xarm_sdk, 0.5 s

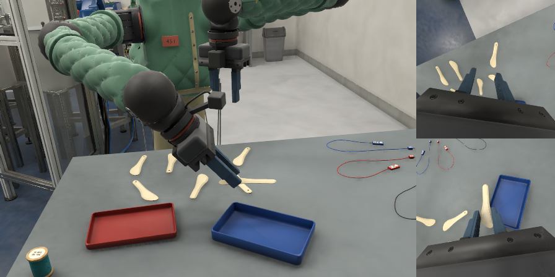R 1098 -89 88, 14 63 -77, 97 -23 -1, 25. L 853 -25 162, 0 1 -100, 70 71 0, 42. Camera 1679 -265 430, -89 21 -40, 25 97 -5
right.set_servo_cartesian([1098.5, -88.9, 87.7, -179.3, -40.0, 76.4])
right.set_gripper_position(192)
left.set_servo_cartesian([853.3, -25.5, 161.8, 179.8, -0.3, 135.2])
left.set_gripper_position(327)

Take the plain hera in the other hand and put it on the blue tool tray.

right.set_servo_cartesian([1150.0, -82.9, 69.9, -179.9, -39.7, 56.3])
right.set_gripper_position(0)
left.set_servo_cartesian([853.4, -25.2, 161.8, 179.8, -0.3, 135.2])
